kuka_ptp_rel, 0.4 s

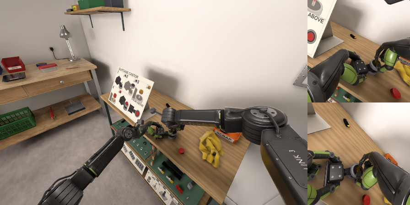R joints 89 21 -109 82 -125 79 -72, 587 -128 41, 0 2 -100, 80 -60 -1, 4, tips 16 33 106, 20 61 107, 6 43 67, -10 40 60, -21 40 55. L joints 41 13 -43 69 67 -36 29, 595 -55 29, -7 -82 -56, -99 11 -3, 45, tips 20 -17 124, 25 -78 125, 8 -77 125, -10 -43 56, -22 -41 51. Torso joints 388. Base. Camera 108 -3 575, 83 -2 -56, -3 -100 0

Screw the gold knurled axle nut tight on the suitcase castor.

R: PTP_REL {A1 -3.65, A2 -15.02, A3 3.60, A4 -28.36, A5 12.79, A6 18.64, A7 22.83}
R: GRIP(2.1)
R: SET_thumb({thumb_x -3.7, thumb_y -13.0, thumb_z 5.9})
R: SET_index({index_x -0.2, index_y 12.5, index_z 6.0})
R: SET_middle({middle_x 0.0, middle_y 0.0, middle_z 1.1})
R: SET_ring({ring_x 0.2, ring_y -0.1, ring_z 1.8})
R: SET_little({little_x -0.3, little_y -0.5, little_z 0.5})
L: PTP_REL {A1 0.05, A2 0.04, A3 0.00, A4 0.20, A5 -0.20, A6 -0.12, A7 0.30}
L: GRIP(30.0)
SET_torso({t1 -1.2})
